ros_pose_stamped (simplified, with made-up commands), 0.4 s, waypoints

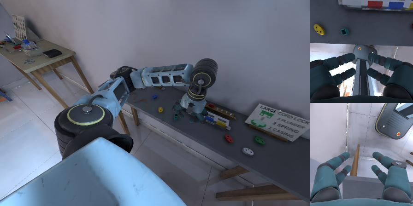R 368 -348 929, 0 0 -100, -41 91 0, 50, tips 19 -33 131, 19 33 131, -19 33 131, -19 -33 131. L 392 169 975, 0 0 -100, 29 -96 0, 23, tips 19 20 109, 19 -20 109, -19 -20 109, -19 20 109. Base. Head 48 48. Camera 105 58 1372, 45 50 -74, 75 -66 0
right_pose: {position: {x: 0.3682, y: -0.3477, z: 0.9292}, orientation: {x: -0.209, y: 0.978, z: 0.000, w: 0.001}}
right_gripper: {position: 0.0504}
right_thumb: {thumb_x: 0.0186, thumb_y: -0.0335, thumb_z: 0.1309}
right_index: {index_x: 0.0186, index_y: 0.0332, index_z: 0.1310}
right_middle: {middle_x: -0.0186, middle_y: 0.0332, middle_z: 0.1310}
right_ring: {ring_x: -0.0186, ring_y: -0.0332, ring_z: 0.1310}
left_pose: {position: {x: 0.3920, y: 0.1692, z: 0.9746}, orientation: {x: -0.989, y: -0.147, z: -0.001, w: 0.001}}
left_gripper: {position: 0.0231}
left_thumb: {thumb_x: 0.0186, thumb_y: 0.0197, thumb_z: 0.1090}
left_index: {index_x: 0.0186, index_y: -0.0195, index_z: 0.1092}
left_middle: {middle_x: -0.0186, middle_y: -0.0195, middle_z: 0.1092}
left_ring: {ring_x: -0.0186, ring_y: 0.0199, ring_z: 0.1090}
base: {forward: 0.0000, left: 0.0000, turn_left: 0.000}
head: {pan: 0.843, tilt: 0.834}

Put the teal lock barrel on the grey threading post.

right_pose: {position: {x: 0.3681, y: -0.3492, z: 0.9286}, orientation: {x: -0.208, y: 0.978, z: 0.000, w: 0.000}}
right_gripper: {position: 0.0510}
right_thumb: {thumb_x: 0.0186, thumb_y: -0.0337, thumb_z: 0.1307}
right_index: {index_x: 0.0186, index_y: 0.0336, index_z: 0.1309}
right_middle: {middle_x: -0.0186, middle_y: 0.0336, middle_z: 0.1309}
right_ring: {ring_x: -0.0186, ring_y: -0.0336, ring_z: 0.1309}
left_pose: {position: {x: 0.3918, y: 0.1674, z: 0.9748}, orientation: {x: -0.989, y: -0.147, z: -0.001, w: 0.001}}
left_gripper: {position: 0.0234}
left_thumb: {thumb_x: 0.0186, thumb_y: 0.0199, thumb_z: 0.1090}
left_index: {index_x: 0.0186, index_y: -0.0198, index_z: 0.1093}
left_middle: {middle_x: -0.0186, middle_y: -0.0198, middle_z: 0.1093}
left_ring: {ring_x: -0.0186, ring_y: 0.0200, ring_z: 0.1092}
base: {forward: 0.0011, left: 0.0129, turn_left: 0.005}
